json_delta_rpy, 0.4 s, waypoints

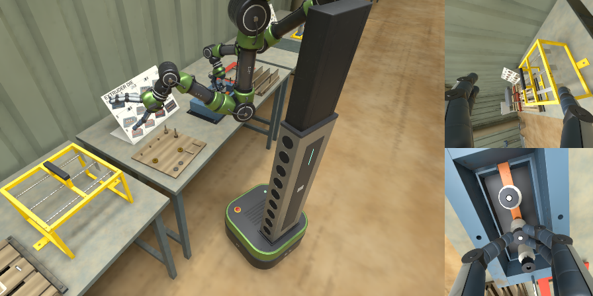R 586 -20 968, 5 1 -100, 98 21 5, 13, tips 0 -16 145, 12 14 146, -12 15 146. L 261 664 1246, 36 87 -34, -13 -32 -94, 126, tips 0 75 145, 12 -74 147, -12 -74 147. Base. Camera -625 867 1846, 58 -44 -68, -60 -80 1

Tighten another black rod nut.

{"right": {"position": {"x": 0.1, "y": 0.4, "z": 0.1}, "rotation": {"roll": -0.1, "pitch": 0.1, "yaw": 0.7}, "grip": 0.15, "thumb": {"thumb_x": 0.0, "thumb_y": -3.7, "thumb_z": 0.3}, "index": {"index_x": 0.0, "index_y": 3.4, "index_z": 0.3}, "middle": {"middle_x": 0.0, "middle_y": 3.4, "middle_z": 0.3}}, "left": {"position": {"x": -0.1, "y": 0.0, "z": 0.0}, "rotation": {"roll": 0.1, "pitch": 0.0, "yaw": 0.0}}}
